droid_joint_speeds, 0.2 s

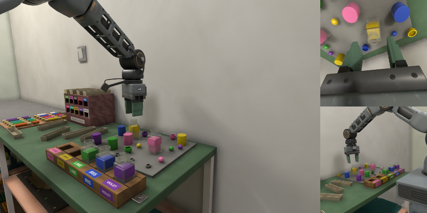R joints -8 45 77 0 59 26, 604 76 113, -1 0 -100, 31 95 0, 49. Torso joints 509. Base. Camera 143 -418 250, 77 61 -18, 62 -78 -1

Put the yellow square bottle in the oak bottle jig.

[0.00, -0.03, 0.06, -0.01, -0.07, 0.03, 0.48, 0.000, 0.000, 0.000, 0.00]
